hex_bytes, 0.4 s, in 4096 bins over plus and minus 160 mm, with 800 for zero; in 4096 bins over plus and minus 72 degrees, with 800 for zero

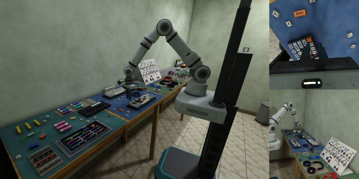R -33 450 981, 0 100 0, -62 0 78, 25. Base. Camera 523, 1 36 93, 100 -3 0

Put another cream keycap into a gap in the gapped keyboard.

739B467BB802800C39C6C800800800
